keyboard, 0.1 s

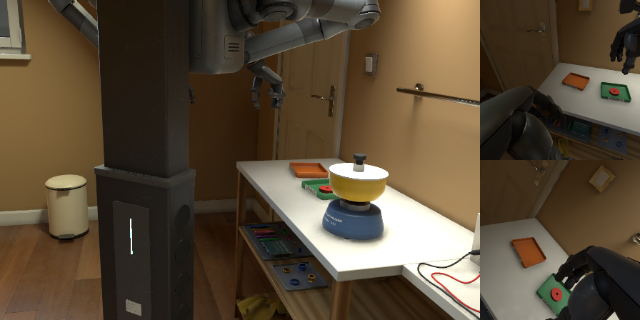R 94 185 1441, 0 100 0, 85 0 53, 55, tips 17 12 123, 27 83 124, 6 83 124, -13 40 67. L -185 186 1461, 38 84 -38, -60 -9 -80, 33, tips 17 -12 124, 27 -81 125, 6 -44 75, -13 -40 67. Base. Camera 1248, 1 25 97, 100 -3 0

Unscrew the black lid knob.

L> x1 B 0 0 -3.8
